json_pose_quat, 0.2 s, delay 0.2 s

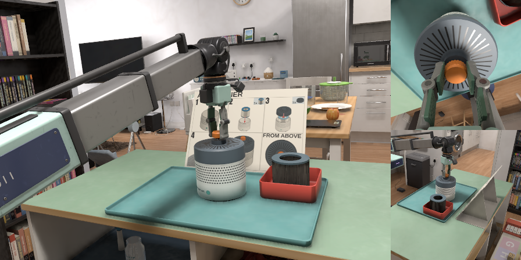R 844 -117 186, 0 0 -100, -41 -91 0, 32. Camera -44 -493 405, 87 44 -21, 43 -90 -8
{"arm": {"position": [0.844, -0.117, 0.186], "rotation": [0.002, 0.978, -0.208, 0.000], "gripper": 0.032}}

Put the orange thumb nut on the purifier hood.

{"arm": {"position": [0.844, -0.117, 0.184], "rotation": [0.002, 0.790, -0.613, -0.001], "gripper": 0.000}}
